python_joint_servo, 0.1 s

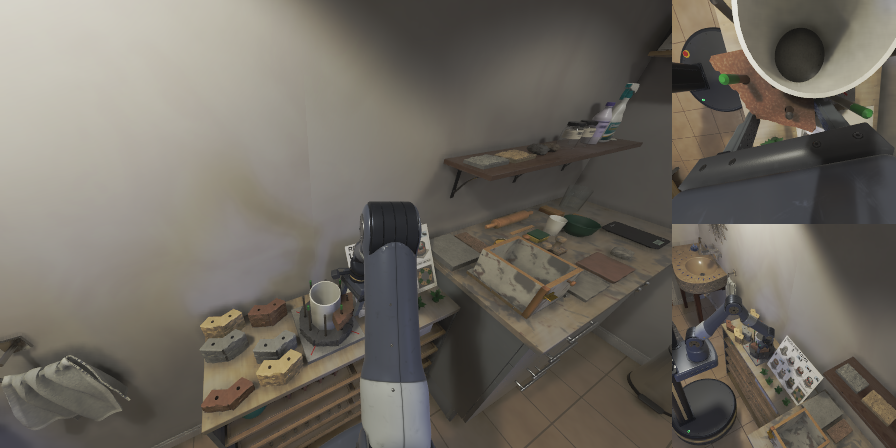R joints 24 48 84 14 55 50, 494 -144 139, -2 23 -97, 99 13 1, 77. Torso joints 582. Base. Camera 24 117 829, 77 -34 -54, -40 -92 0
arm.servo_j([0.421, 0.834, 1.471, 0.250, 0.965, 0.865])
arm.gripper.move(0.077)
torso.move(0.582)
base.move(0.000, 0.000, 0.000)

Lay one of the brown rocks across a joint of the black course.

arm.servo_j([0.451, 0.909, 1.436, 0.308, 0.991, 0.780])
arm.gripper.move(0.060)
